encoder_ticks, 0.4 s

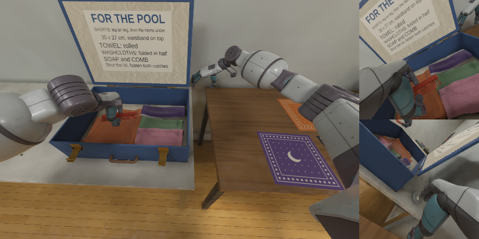R joints 85 52 -60 68 105 -58 -71, 868 -396 119, 26 1 -97, 36 93 10, 103, tips 21 -3 153, 30 120 155, 6 119 155. L joints 94 52 -77 127 45 -78 66, 650 115 196, 3 -1 -100, -99 16 -3, 17, tips 24 -32 133, 26 -83 135, 9 -56 81. Torso joints 473. Base. Head -17 49. Camera 195 -23 632, 63 -19 -75, -30 -96 0
3018,2642,1361,2827,3247,1391,1240,103,21,-3,153,30,120,155,6,119,155,3123,2639,1177,3490,2555,1159,2797,17,24,-32,133,26,-83,135,9,-56,81,473,0,0,2048,1852,2602

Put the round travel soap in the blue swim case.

3052,2557,1340,2727,3237,1351,1195,106,21,-5,153,30,121,155,6,122,155,3122,2640,1177,3489,2555,1160,2797,13,24,-33,132,26,-79,134,9,-56,81,474,0,0,2048,1853,2602
